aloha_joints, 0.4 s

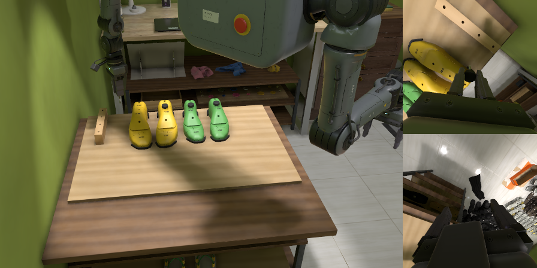R joints -1 0 5 100 0 -99 -4, 424 -277 161, 0 0 -100, 0 -100 0, 94. L joints -1 103 -91 96 1 7 74, 30 656 166, -1 0 -100, 27 96 0, 26. Torso joints 643. Base. Camera -768 -568 892, 61 57 -55, 68 -73 -1
[-0.014, 1.795, -1.585, 1.679, 0.022, 0.114, 1.298, 0.28, -0.022, -0.002, 0.080, 1.745, -0.003, -1.723, -0.077, 1.00, 0.643, 0.000, 0.000, 0.000]

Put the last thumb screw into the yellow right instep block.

[0.105, 1.814, -1.599, 1.821, -0.081, -0.003, 2.163, 0.00, -0.021, -0.002, 0.080, 1.745, -0.003, -1.724, -0.077, 1.00, 0.643, 0.000, 0.000, 0.000]
